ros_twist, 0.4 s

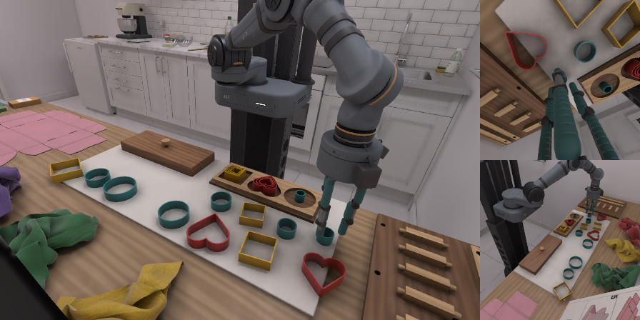R 450 417 54, 0 1 -100, 17 -99 -1, 42. Camera 901 440 437, -76 -41 -50, -49 87 4

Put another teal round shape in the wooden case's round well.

twist: {linear: {x: -0.001, y: 0.000, z: -0.040}, angular: {x: 0.00, y: 0.00, z: 0.00}}
gripper: {position: 0.042}
